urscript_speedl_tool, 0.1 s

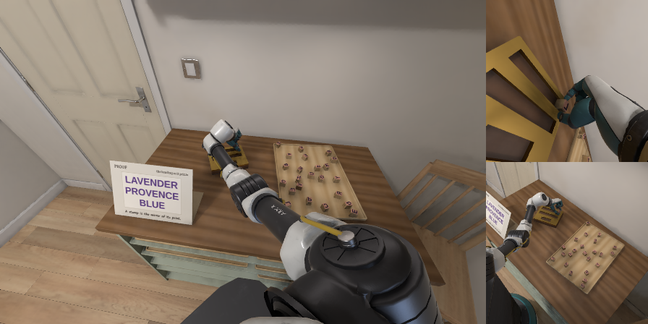R -18 570 709, 48 87 14, -26 -1 96, 17, tips 16 25 125, 16 69 126, 7 44 65, -10 42 57, -22 42 52. Base. Head -40 42. Camera 1470, 1 69 72, 100 -2 0

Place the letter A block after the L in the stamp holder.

speedl(in_tool([0.000, 0.000, 0.000, 0.00, 0.00, 0.00]), a=5)
rq_move(210)
set_thumb([0.000, 0.000, 0.000])
set_index([-0.011, 0.007, -0.010])
set_middle([0.000, -0.005, 0.016])
set_ring([0.001, 0.003, -0.009])
set_little([0.009, -0.011, 0.038])
set_base([0.000, 0.000, 0.00])
set_head([0.00, 0.00])
